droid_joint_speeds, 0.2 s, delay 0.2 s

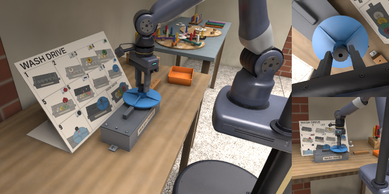R joints -31 31 91 0 58 -30, 430 225 129, 0 0 -100, 88 -47 1, 39. Torso joints 496. Base. Camera 154 855 493, 33 -79 -51, -91 -41 4

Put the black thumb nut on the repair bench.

[-0.01, 0.00, 0.00, -0.01, 0.01, 2.13, 0.65, 0.000, 0.000, 0.000, 0.00]
